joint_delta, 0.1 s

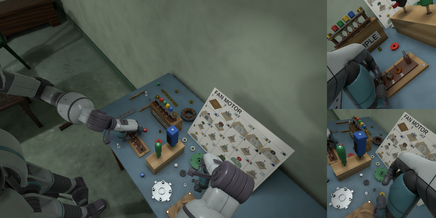R joints 24 53 -4 108 78 -91 -10, 535 -384 228, -30 7 -95, 76 62 -20, 15, tips 24 33 133, 26 83 135, 8 54 93. L joints 25 36 -61 125 -4 -80 62, 450 31 19, 6 0 -100, -99 11 -6, 8, tips 24 -37 133, 26 -78 136, 9 -54 92. Torso joints 562. Base. Camera 286 -554 999, 32 53 -79, 84 -55 -2

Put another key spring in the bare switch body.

R500500500500500500500501t500499500i500500500m501500500 L507505507514513488495499t500499500i500500500m500500501 B500500500
